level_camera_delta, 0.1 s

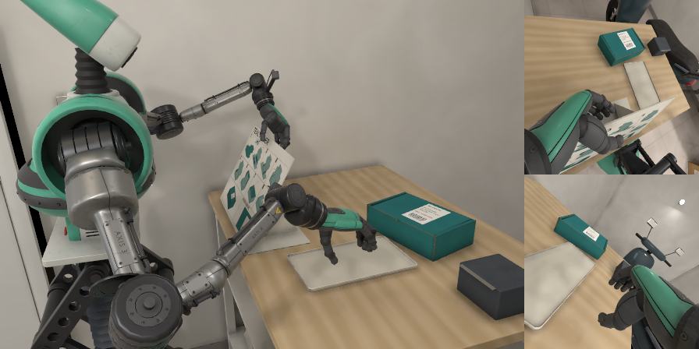R 160 485 812, 24 96 10, 88 -26 39, 58, tips 15 11 124, 21 84 126, 4 83 126, -12 84 121, -28 86 110. L 10 366 1276, -31 56 -77, -82 -56 -8, 45, tips 15 -17 124, 21 -77 125, 4 -77 126, -13 -78 121, -28 -80 110. Base. Camera 624, -2 35 94, 100 5 0

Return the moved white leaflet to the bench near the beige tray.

R500500500500500500499t500500500m500500500r500500500 L512477503500500500515t500508500i500493500m500493500r500493500l500495500 B500500500
